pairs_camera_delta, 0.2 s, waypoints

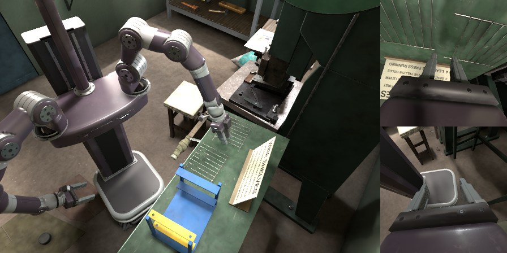R -507 321 1175, 62 -6 78, 65 60 -47, 75. L 171 59 1122, 35 76 54, 52 -64 56, 35. Base. Camera 1786, 1 -62 -79

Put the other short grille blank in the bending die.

R: position x=+0 y=+0 z=+0 rotation rx=-0.1 ry=+0.3 rz=+0.4 | L: position x=+41 y=-72 z=+55 rotation rx=+2.2 ry=-0.2 rz=-1.3 | base forward=+0 left=+0 turn_left=+0.0
